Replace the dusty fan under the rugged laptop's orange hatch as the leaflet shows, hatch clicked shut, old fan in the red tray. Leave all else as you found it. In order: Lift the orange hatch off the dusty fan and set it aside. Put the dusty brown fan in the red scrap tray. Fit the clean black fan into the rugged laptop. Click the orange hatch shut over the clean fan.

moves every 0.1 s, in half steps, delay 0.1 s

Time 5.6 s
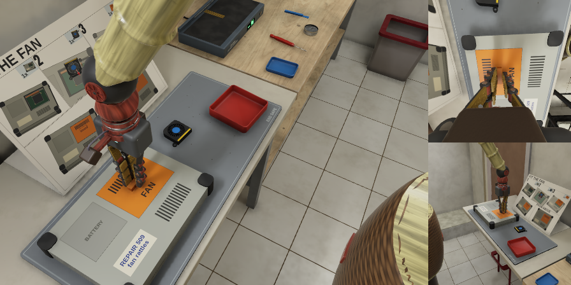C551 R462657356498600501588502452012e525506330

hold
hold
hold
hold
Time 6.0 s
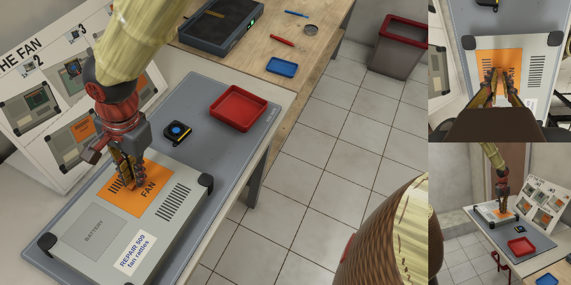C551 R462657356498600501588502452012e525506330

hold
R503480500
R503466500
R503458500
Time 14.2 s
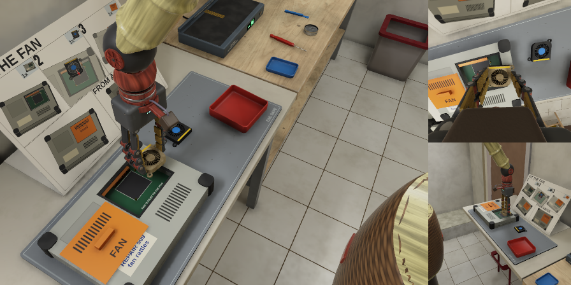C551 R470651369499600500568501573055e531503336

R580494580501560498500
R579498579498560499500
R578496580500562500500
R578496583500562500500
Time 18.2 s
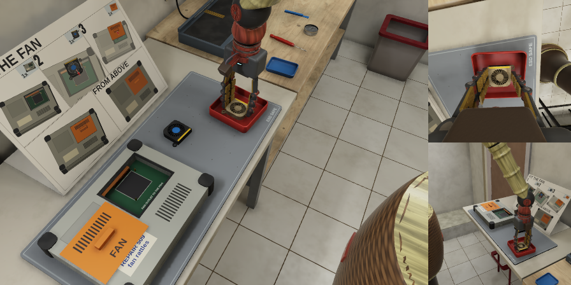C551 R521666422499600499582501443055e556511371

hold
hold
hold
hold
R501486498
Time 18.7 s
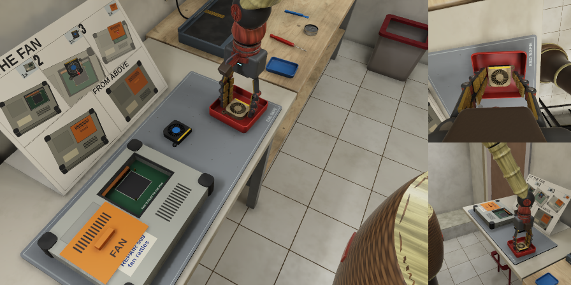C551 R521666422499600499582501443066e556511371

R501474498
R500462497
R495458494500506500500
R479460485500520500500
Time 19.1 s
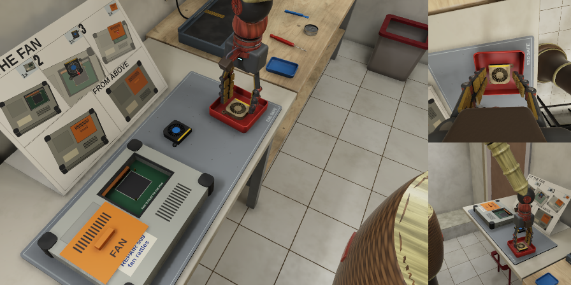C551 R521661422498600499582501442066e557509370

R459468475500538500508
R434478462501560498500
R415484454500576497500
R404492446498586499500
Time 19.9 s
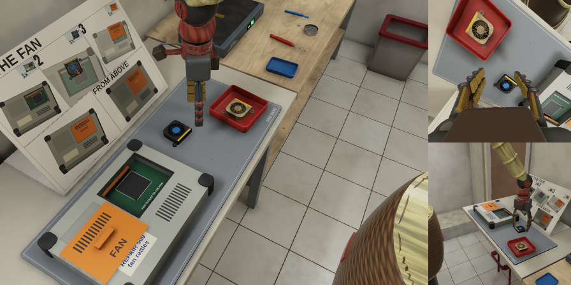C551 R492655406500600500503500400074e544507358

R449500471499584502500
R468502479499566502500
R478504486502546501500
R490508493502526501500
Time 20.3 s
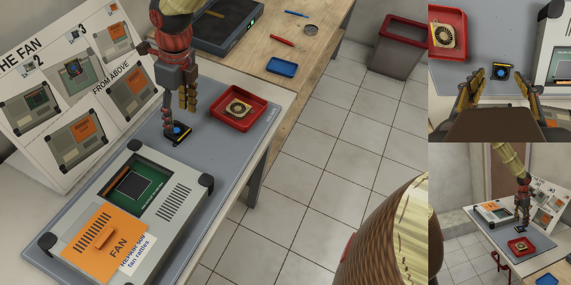C551 R482656401499600500453499412074e538509355

R497508498
R503506500
hold
hold
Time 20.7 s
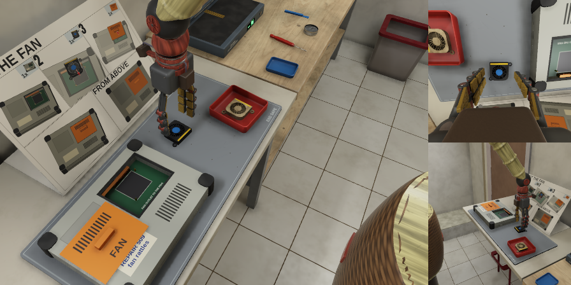C551 R481658400499600501446500416074e536511354

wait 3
R502496501
R503496502
hold
hold
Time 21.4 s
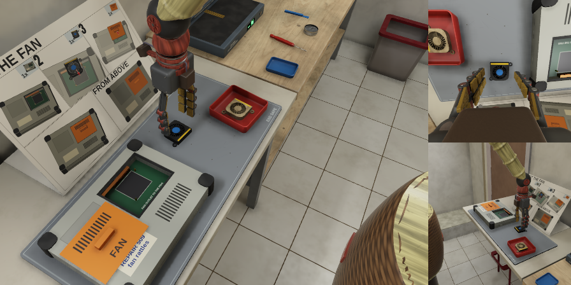C551 R481658400499600501446500416074e536511355

hold
R503504500500498500494
R503512500
R503522500499498502500
R500526500499498502500
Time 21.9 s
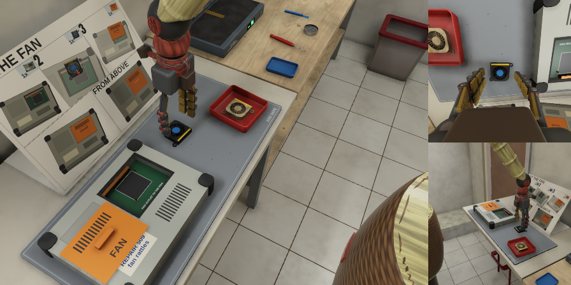C551 R481659400499600500447500415074e536512355

R502526501
R502520501500498500490
R503512500
R501506498502500501500
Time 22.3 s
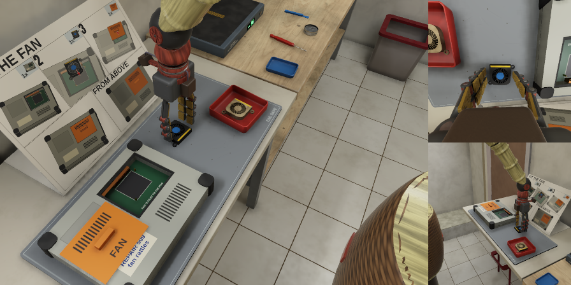C551 R481665401499600500448499415064e535516357

hold
hold
hold
R503498500500500500491
hold
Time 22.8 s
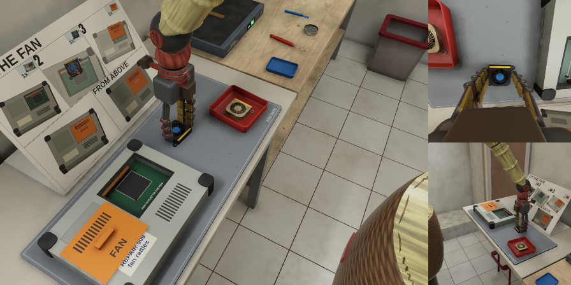C551 R481666401498600500448499415060e534517357

hold
hold
R501496498
hold
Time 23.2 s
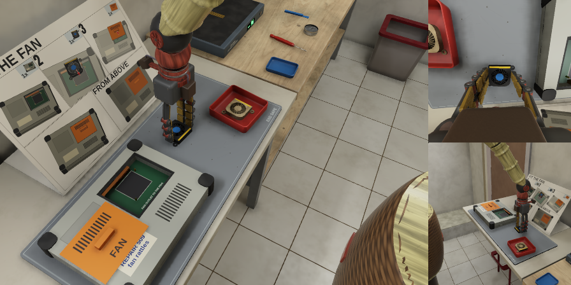C551 R481666401498600500448499415057e534517357

hold
R503496500500500500492
hold
R503496500500500500504
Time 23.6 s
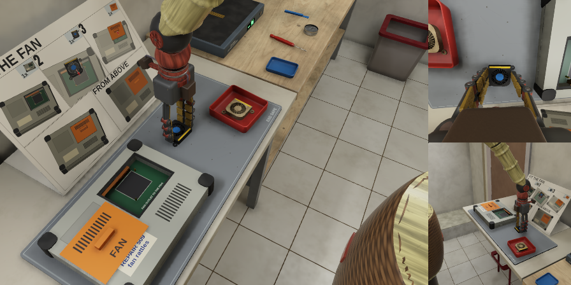C551 R481666401498600500448499415056e534517357

hold
hold
hold
hold
hold
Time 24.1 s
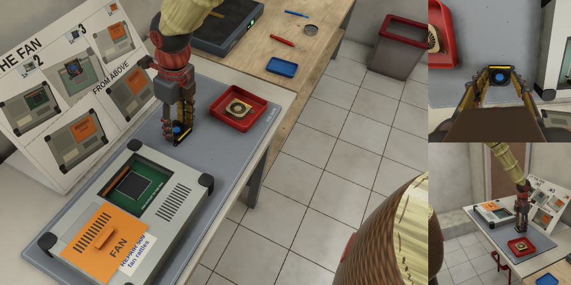C551 R481666401499600500448499415056e534517357

hold
R501486498
R501474498500498500500
R499460494500492500500
R498454489500482500500
R494452481500466500500
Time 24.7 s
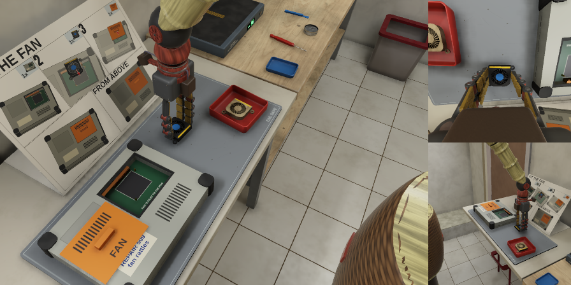C551 R481663400499600500450499414056e535514356

R489456475500450500500
R485464467500432500500
R484472461500416500500
R482480457500406500500
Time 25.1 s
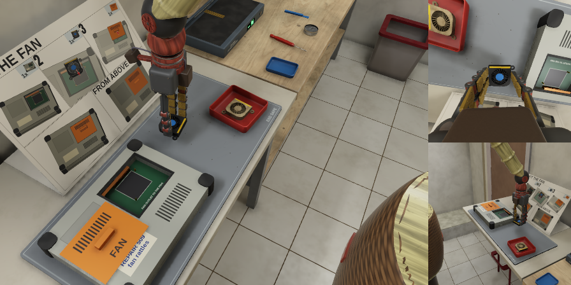C551 R478654396499600500480500402056e536508351

R480484456502400501500
R480486456502398501500
R480490456500398500500
R481494454500398500500
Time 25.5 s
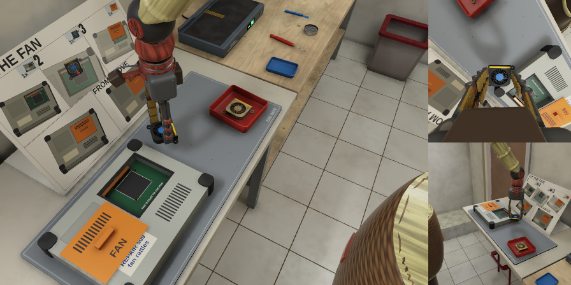C551 R474651387498600501547502412056e535505346

R480496456500398500500
R480496456499396502500
R480496456500396500500
R481496454500398500500
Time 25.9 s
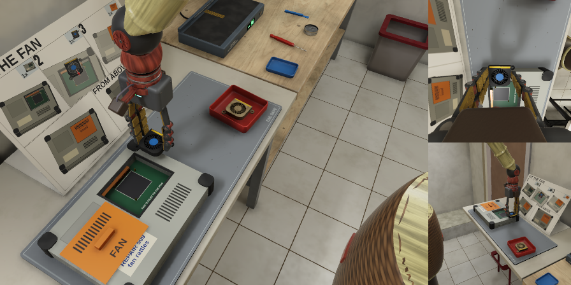C551 R469651378499600501593502464056e532505341

R483496456500398500500
R480498456500398500500
R480498456500398500500
R480500456500406500500
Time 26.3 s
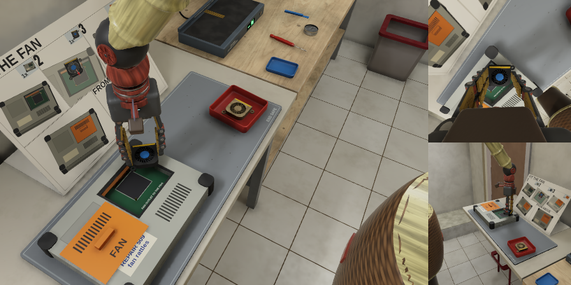C551 R465651369499600501594501534056e530505336

R482502457499416502500
R484504461499432502500
R488506469499446502500
R492508480500464500500
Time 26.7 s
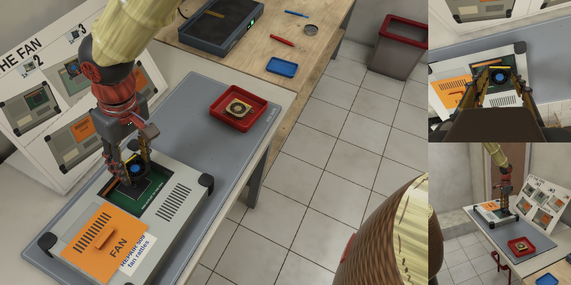C551 R460652360499600500559501581056e527505331

R497512490500480500500
R501512498
R503508500499498502500
R504502501
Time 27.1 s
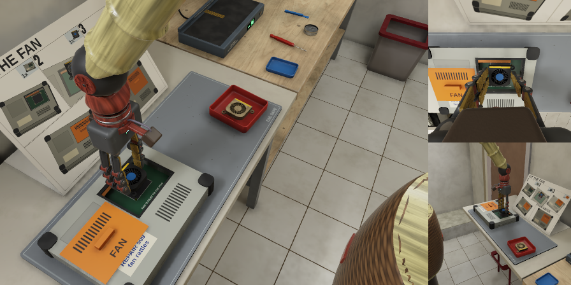C551 R459655357499600500544500590056e525507330

R503498500
hold
hold
hold
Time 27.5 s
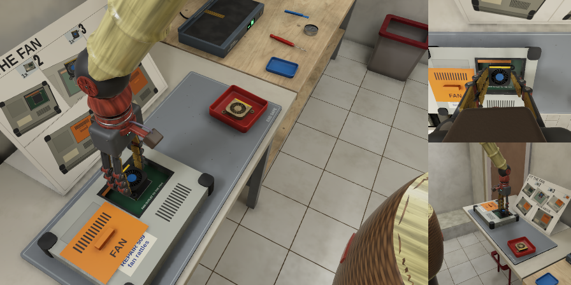C551 R459656357498600500544501590056e525508330

R502502504502498501500
R504506505
R505512503
R503512502500500500500
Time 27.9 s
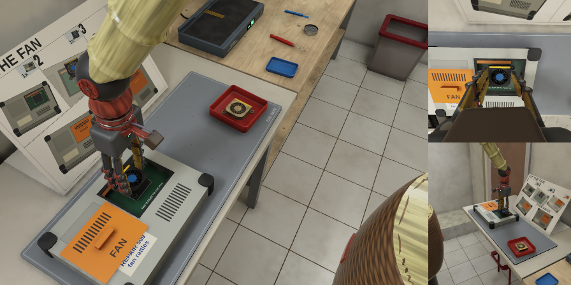C551 R459657357498600501543500590056e525508330

R504514501
R503512500
R503510500
R502506501
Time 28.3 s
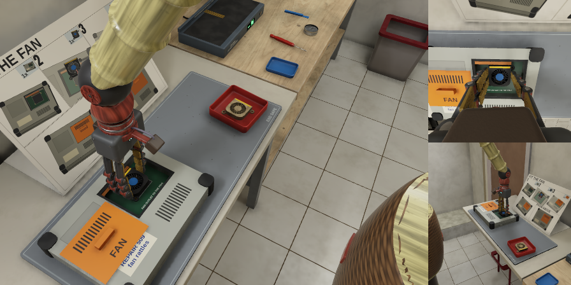C551 R459660357498600500543500590056e523511331

hold
hold
R502498501499500502510
hold
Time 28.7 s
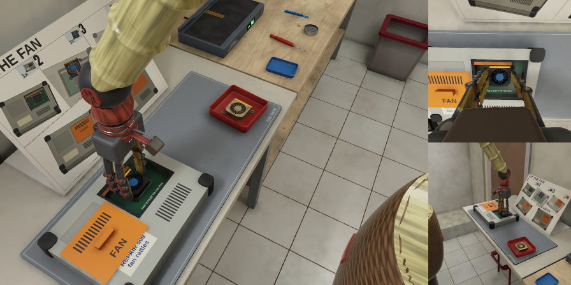C551 R459661357498600501543500590056e523511331

R503496500
Re487504508
hold
hold
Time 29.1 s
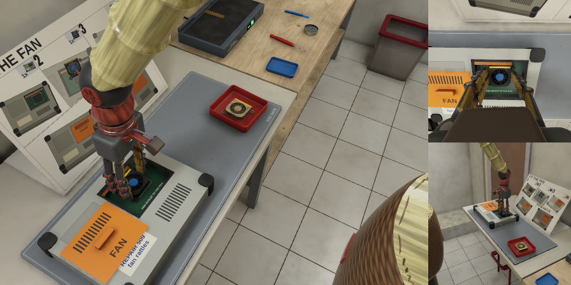C551 R459661357498600500543500590062e523511331

R504496501
hold
hold
hold
R503486500
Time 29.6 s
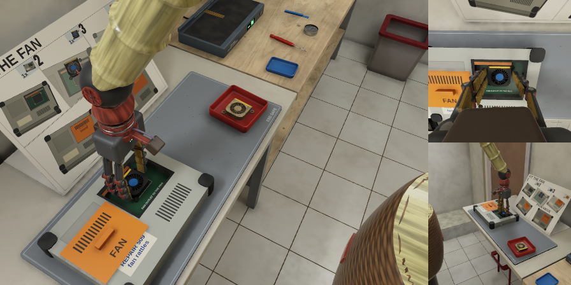C551 R459661357498600500543501590066e523511331

R503474500
R501454496500504500500
R501444488500514500500
R496446465500538500500
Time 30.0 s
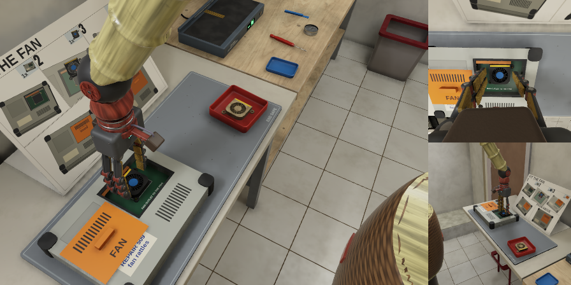C551 R459657357498600500544501590066e524508331

R492456440498564499462
R486472421498586499500
R483484414498600499500
R485496411498606499500
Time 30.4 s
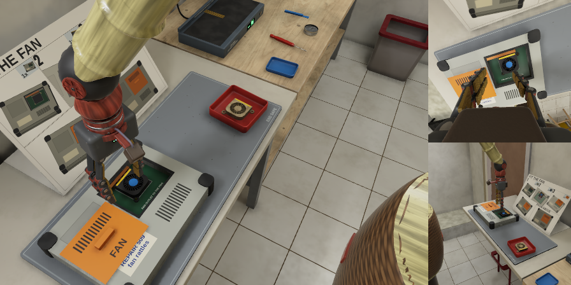C551 R457648347498600501575501566066e526502323

R486498416498606499500
R488498427500604500500
R492500443499602502500
R496502458499586502500
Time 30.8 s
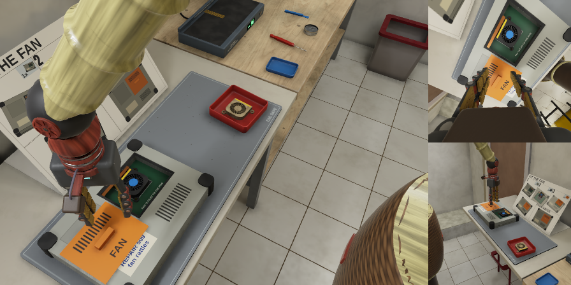C551 R453648330499600501600501500051e524502314

R498504472499566502500
R499506484499538502500
R499506494499516502500
R503504500
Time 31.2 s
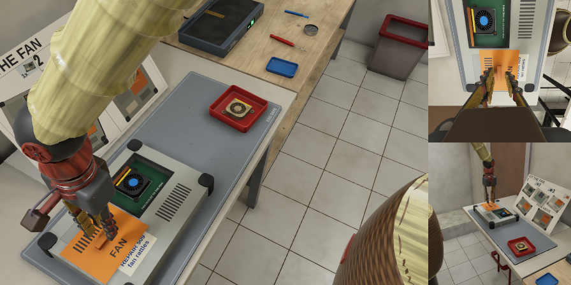C551 R452650323499600501589501454028e523502311

hold
R504498501500500500500
hold
hold
R500504500500500500496
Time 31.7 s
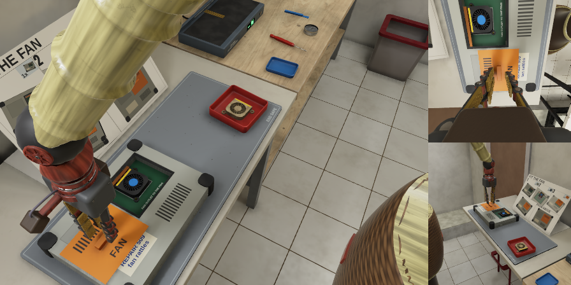C551 R452651323499600501588501452028e522503311

R498512499
R498520499498500499500
R500520500
R503516500499500502491
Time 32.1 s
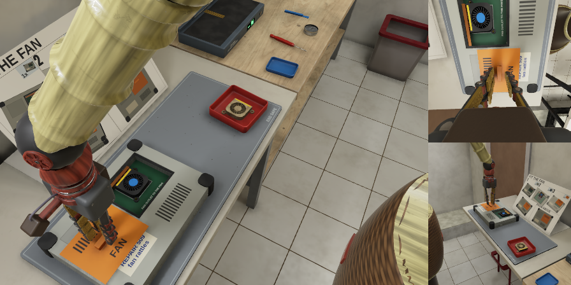C551 R452653323500600501588501452025e521505311

R504510501
R504502501
hold
R503496500500500500484
